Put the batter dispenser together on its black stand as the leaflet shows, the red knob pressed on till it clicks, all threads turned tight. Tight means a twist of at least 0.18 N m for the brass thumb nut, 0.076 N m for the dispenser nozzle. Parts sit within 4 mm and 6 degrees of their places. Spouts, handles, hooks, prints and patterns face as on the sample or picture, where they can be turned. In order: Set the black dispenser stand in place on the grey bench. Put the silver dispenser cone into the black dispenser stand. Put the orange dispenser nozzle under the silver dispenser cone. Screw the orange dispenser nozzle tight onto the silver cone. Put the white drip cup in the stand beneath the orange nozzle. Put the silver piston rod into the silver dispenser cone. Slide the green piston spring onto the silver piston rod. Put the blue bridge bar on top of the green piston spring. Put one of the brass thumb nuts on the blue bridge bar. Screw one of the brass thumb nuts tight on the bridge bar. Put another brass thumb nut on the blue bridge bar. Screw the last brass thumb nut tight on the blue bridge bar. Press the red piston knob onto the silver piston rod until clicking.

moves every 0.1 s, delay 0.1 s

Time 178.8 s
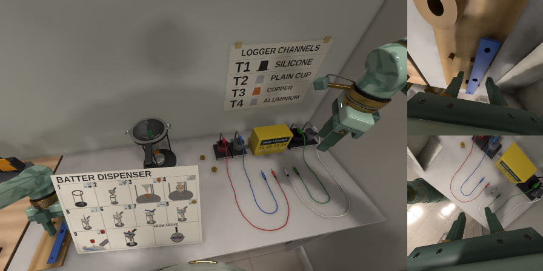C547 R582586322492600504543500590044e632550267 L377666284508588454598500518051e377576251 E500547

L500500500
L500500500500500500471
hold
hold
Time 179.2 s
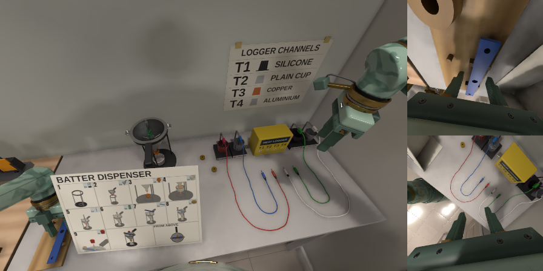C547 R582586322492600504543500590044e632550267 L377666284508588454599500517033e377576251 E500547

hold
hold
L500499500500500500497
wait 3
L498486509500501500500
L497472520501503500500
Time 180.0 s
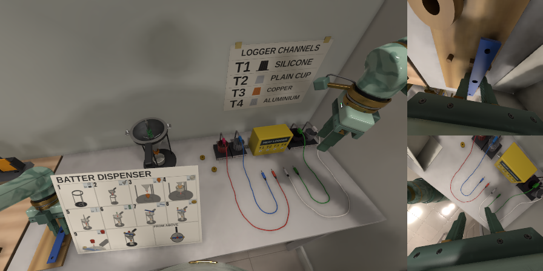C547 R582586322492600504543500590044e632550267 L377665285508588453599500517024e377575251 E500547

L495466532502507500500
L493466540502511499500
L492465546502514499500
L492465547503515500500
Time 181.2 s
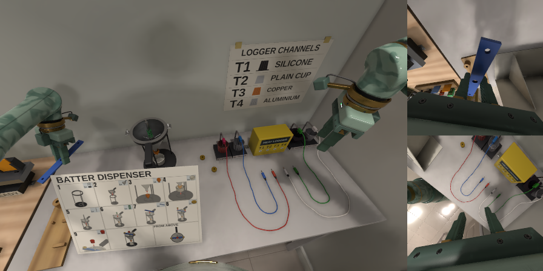C547 R582586322492600504543500590044e632550267 L376621336486592464592498461024e393563285 E500547

L531471524501515501500
L536472522500514501500
L540473519500514501500
L546473517500515501500e515480516
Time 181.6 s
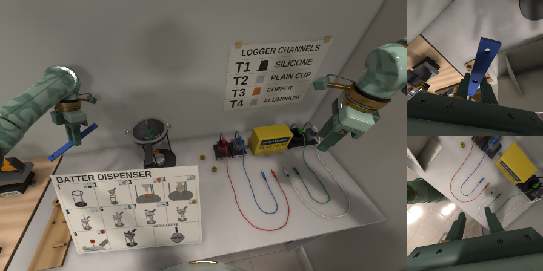C547 R582586322492600504543500590044e632550267 L390609346477592468581500442024e400558292 E500547

L549474514499515501500e515472515
L550474513499515501500e520471517
L550474513499515501500e526475518
L550475513499514500500e529477515
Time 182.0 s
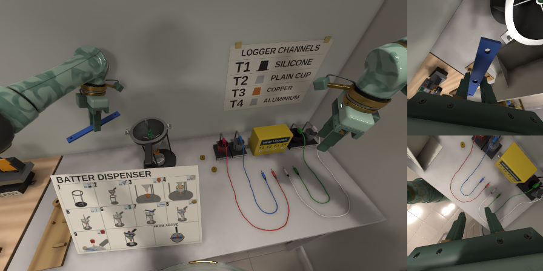C547 R582586322492600504543500590044e632550267 L411598353468591474566501425024e409547299 E500547

L550477513499514500500e533479514
L549479513500514501500
L546483512499515501500
L542488511499515501500e538490509
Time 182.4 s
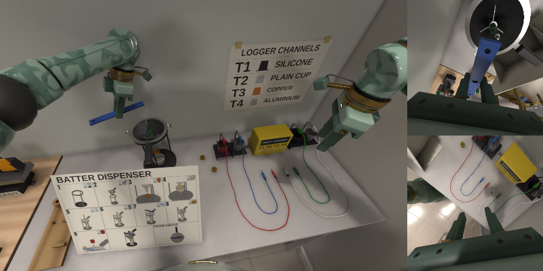C547 R582586322492600504543500590044e632550267 L432588359462590480548501412024e424540305 E500547

L535500509499515502500
L526514507499514502500
L513530503499511501500
L503536501500507501500
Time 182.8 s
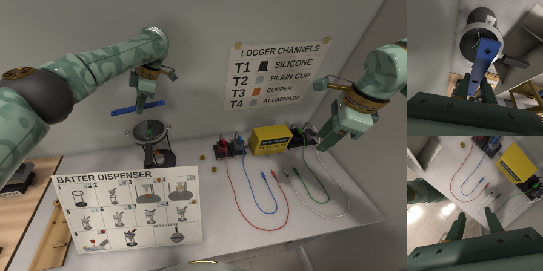C547 R582587322492600504543500590044e632550267 L445591364456589487528500404024e435544307 E500547

L499525500
L499508499500501500500
L500499499
hold
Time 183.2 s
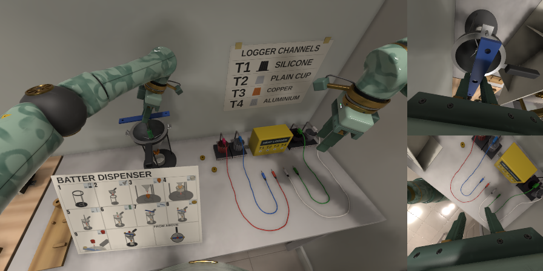C547 R582586322492600504543500590044e632550267 L446600364454588489524500403024e436548307 E500547

L500500500
L498504500
L497508499500499500500
L498510499
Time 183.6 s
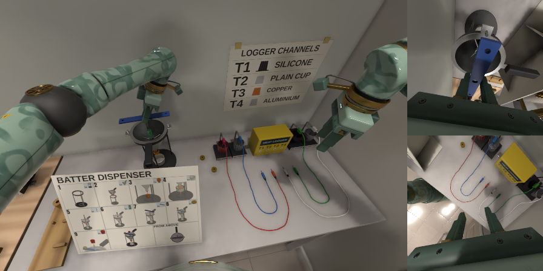C547 R582586322492600504543500590044e632550267 L445601364455588489524500403024e436549307 E500547

L499511499
L500512499
L500512500
L501514499
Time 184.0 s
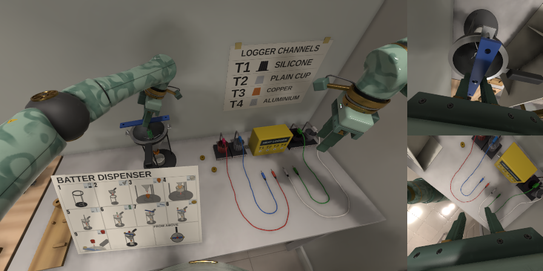C547 R582586322492600504543500590044e632550267 L445605364454588489525500403024e437551307 E500547

L500518499
L499515499
hold
hold
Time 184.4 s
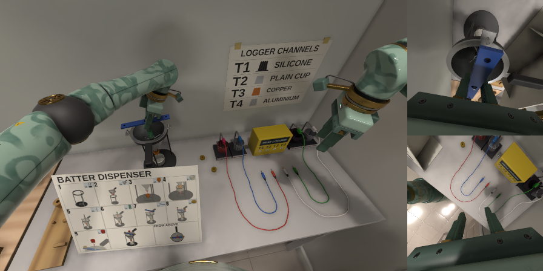C547 R582587322492600504543500590044e632550267 L445608364454588489525501403024e437553307 E500547

hold
L500503500
L500500500500500501500
L500499500499500504500
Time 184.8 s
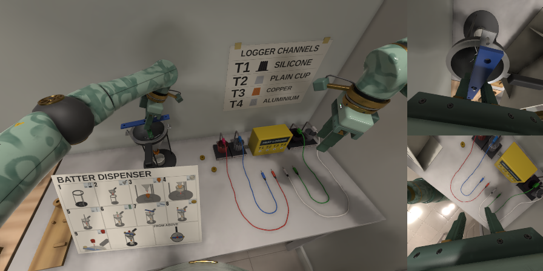C547 R582586322492600504543500590044e632550267 L445608364454588489525500403024e437553307 E500547

L501499499498500506500
hold
L501499499500500502500
hold
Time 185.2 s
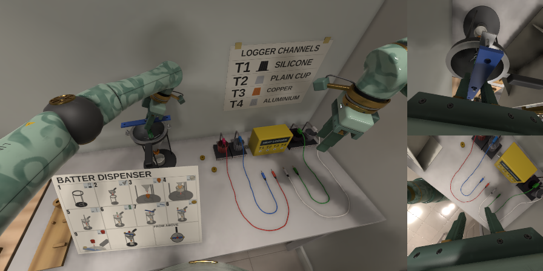C547 R582586322492600504543500590044e632550267 L445608364449585487525500403024e442553307 E500547

hold
hold
hold
hold
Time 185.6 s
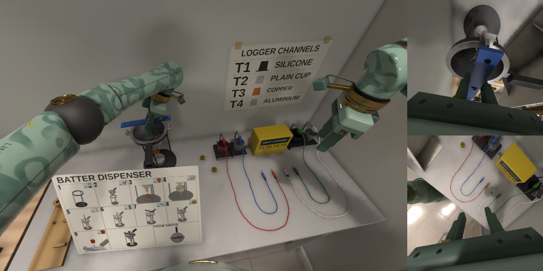C547 R582586322492600504543500590044e632550267 L446608364448585487525500403024e442553307 E500547

L499499499
hold
hold
hold
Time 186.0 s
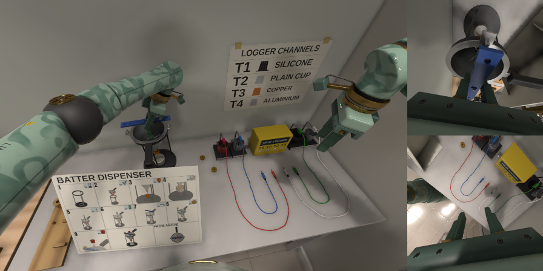C547 R582586322492600504543500590044e632550267 L445608364448585487525500403024e442553307 E500547

hold
L500501499
L499502499
L499503499
L500500500
hold
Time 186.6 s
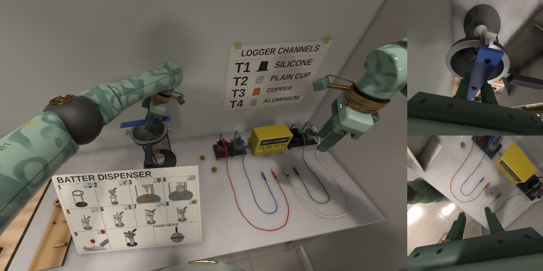C547 R582586322492600504543500590044e632550267 L445608364448585487525501403024e442553307 E500547

hold
hold
hold
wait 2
L499500499
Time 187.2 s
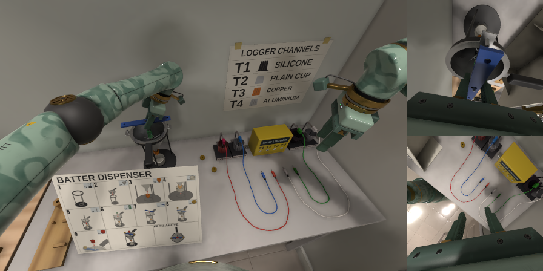C547 R582586322492600504543500590044e632550267 L445608364448585487525500403024e442553307 E500547

hold
L498500499
L498500499
hold
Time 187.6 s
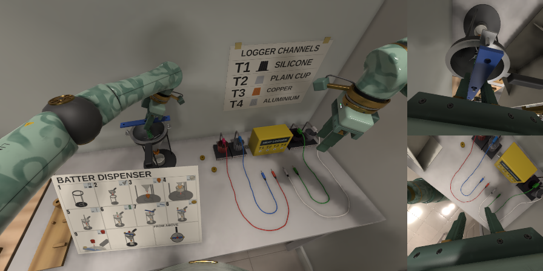C547 R582586322492600504543500590044e632550267 L445608363448585487525500403024e441553307 E500547

L499500499
hold
hold
L500500500
hold
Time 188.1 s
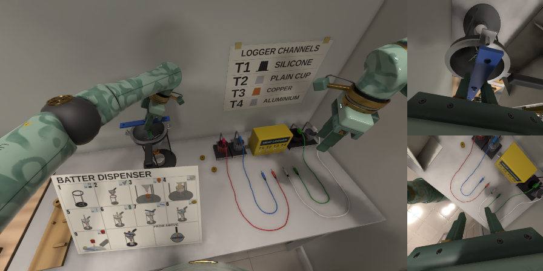C547 R582586322492600504543500590044e632550267 L445608363448585487525500403024e441553306 E500547

hold
hold
L500500499
L500502499500500499500
L500504500
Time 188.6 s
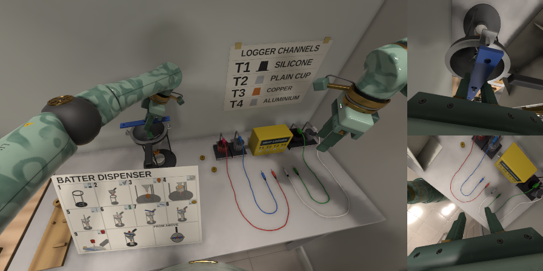C547 R582586322492600504543500590044e632550267 L445609363449585487525500403024e440553306 E500547

L500504500
L501504500
L500504500
L500504500501500499500
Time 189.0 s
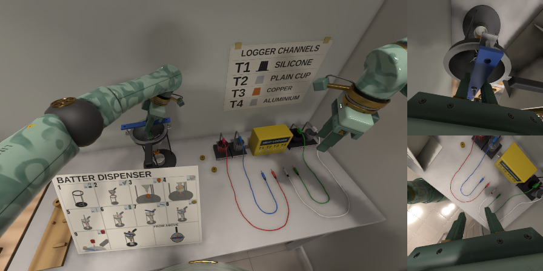C547 R582586322492600504543500590044e632550267 L445611364449585487525500403024e442554306 E500547

L500504499
L500504499
L500504500
L501504500
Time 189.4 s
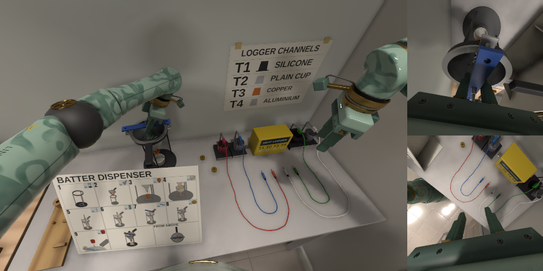C547 R582586322492600504543500590044e632550267 L445613364450586488525501403024e441555306 E500547

L500504499
L500505499
L500505500
L500505500
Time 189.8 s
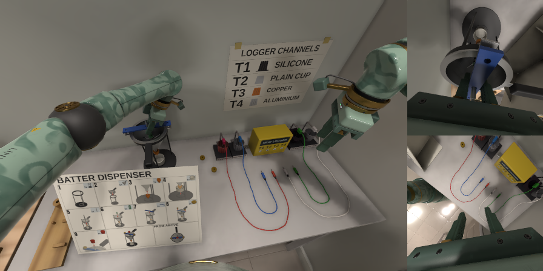C547 R582586322492600504543500590044e632550267 L445615364450586488525501403024e442556306 E500547

L500505500
L500505499
L500505499
hold
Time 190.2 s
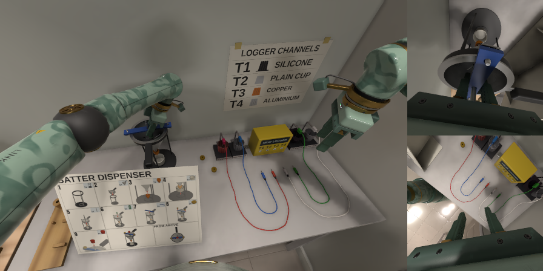C547 R582586322492600504543500590044e632550267 L445617364450586488525501403024e443558305 E500547

L500501500
L500500500500500499500
L500500499
hold
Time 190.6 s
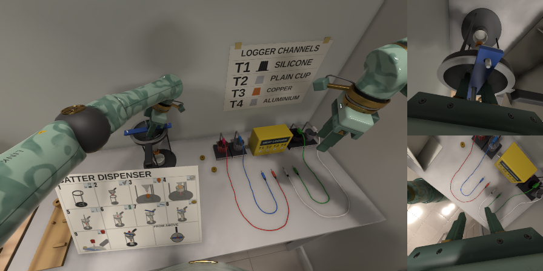C547 R582586322492600504543500590044e632550267 L445618364450586488525501403024e443558305 E500547

L499500499500500500522
hold
L500500500
hold
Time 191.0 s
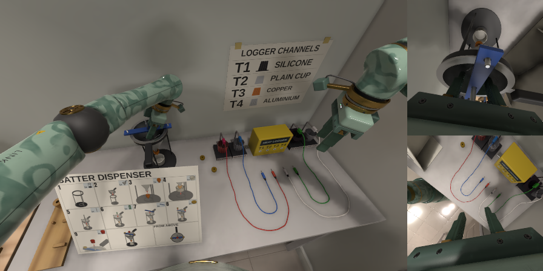C547 R582586322492600504543500590044e632550267 L445618364450586488525501403046e443558305 E500547

hold
hold
L499484500
L499468500
L501461500500499499500
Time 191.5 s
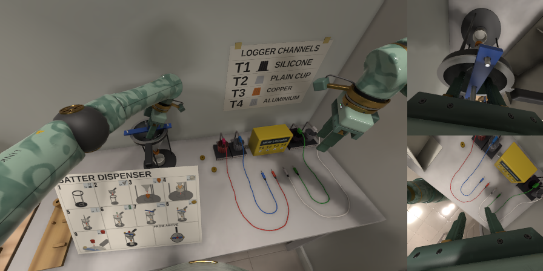C547 R582586322492600504543500590044e632550267 L445613364450586488525501403046e440555306 E500547

L503461500501498498500
L508462502503495494500
L512463502506491490500
L512468500509487485500
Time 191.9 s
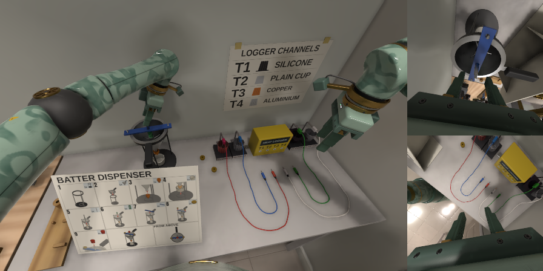C547 R582586322492600504543500590044e632550267 L448597364457589489530502405046e436546307 E500547

L508474496511484482500
L495483488512482481500
L483491480512481480500
L474498474512481480500
